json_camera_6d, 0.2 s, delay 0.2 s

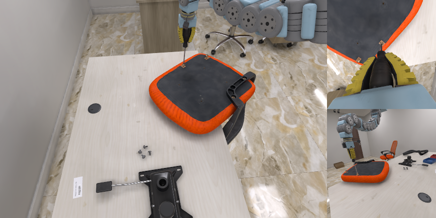R 116 -358 1065, 1 62 78, -99 9 -5, 17. Base. Camera 854, -2 -63 -78
{"arm": {"position": [0.116, -0.358, 1.065], "rotation": [0.102, 0.776, -0.622, -0.995, 0.088, -0.054], "gripper": 0.017}, "base": [0.000, 0.000, 0.000]}

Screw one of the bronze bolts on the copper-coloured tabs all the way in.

{"arm": {"position": [0.117, -0.356, 1.066], "rotation": [-0.711, 0.556, -0.430, -0.703, -0.550, 0.451], "gripper": 0.004}, "base": [0.000, 0.000, 0.000]}
